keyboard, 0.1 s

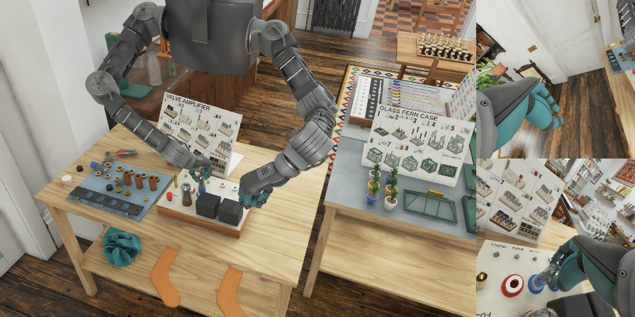R -120 964 1049, 5 100 1, 77 -4 64, 20, tips 17 30 124, 24 66 125, 5 63 125, -11 43 56. L 55 647 611, -5 100 0, 98 5 18, 4, tips 15 -33 124, 16 -61 125, 7 -43 74, -10 -40 66. Base. Camera 1936, 2 63 77, 100 -3 0

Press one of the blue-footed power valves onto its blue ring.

R> f2 x15
